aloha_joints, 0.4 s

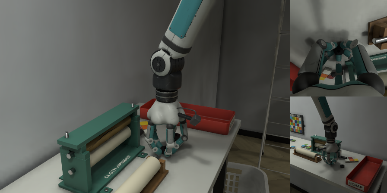R joints 14 55 97 0 28 -30, 582 -128 17, 0 0 -100, 96 28 0, 24, tips 0 -20 146, 19 -6 146, 13 17 146, -11 16 146, -18 -7 145. Torso joints 793. Camera 327 531 409, 41 -85 -32, -90 -44 0
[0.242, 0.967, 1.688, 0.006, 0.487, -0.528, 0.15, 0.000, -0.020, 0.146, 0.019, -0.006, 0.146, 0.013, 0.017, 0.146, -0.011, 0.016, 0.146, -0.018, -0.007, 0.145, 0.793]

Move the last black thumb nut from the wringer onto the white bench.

[0.242, 0.967, 1.687, 0.005, 0.488, -0.519, 0.17, 0.000, -0.021, 0.146, 0.020, -0.007, 0.146, 0.014, 0.017, 0.146, -0.013, 0.017, 0.146, -0.020, -0.007, 0.146, 0.793]
